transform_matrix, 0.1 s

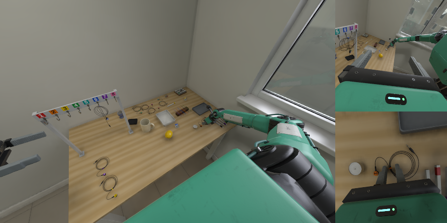R 540 -647 15, 41 4 -91, 13 -99 1, 24. L 473 229 466, 13 -98 -15, -97 -16 18, 110. Base. Head -29 44. Camera 125 -39 781, 63 -35 -69, -48 -88 0
right matrix: 0.902 0.129 0.411 0.540 0.122 -0.992 0.044 -0.647 0.414 0.010 -0.910 0.015; gripper: 0.024
left matrix: 0.197 -0.971 0.134 0.473 -0.120 -0.160 -0.980 0.229 0.973 0.177 -0.148 0.466; gripper: 0.110
base: 0.000 0.000 0.000
head: -0.502 0.762

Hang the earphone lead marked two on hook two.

right matrix: 0.903 0.129 0.409 0.540 0.122 -0.992 0.045 -0.645 0.411 0.009 -0.911 0.011; gripper: 0.000
left matrix: 0.199 -0.971 0.134 0.473 -0.121 -0.160 -0.980 0.229 0.972 0.179 -0.149 0.466
